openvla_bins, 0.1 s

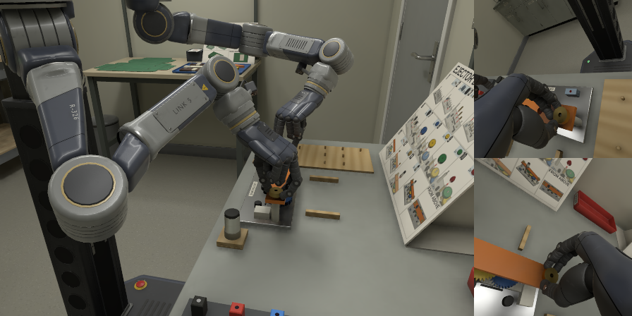R 75 59 691, 2 91 42, 91 15 -38, 17, tips 17 32 124, 24 62 125, 6 65 126, -10 43 56, -22 42 51. L 133 -35 890, 2 92 39, 89 -19 41, 7, tips 8 -39 121, 23 -66 126, 6 -56 123, -10 -43 56, -22 -42 51. Base. Camera 426, -2 -91 -42

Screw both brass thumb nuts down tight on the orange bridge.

128 128 128 128 128 128 54 128 127 128 128 130 128 128 128 128 128 128 128 128 128 128 128 128 128 128 128 128 38 128 129 128 128 127 128 128 126 127 128 128 128 128 128 128 128 128 128
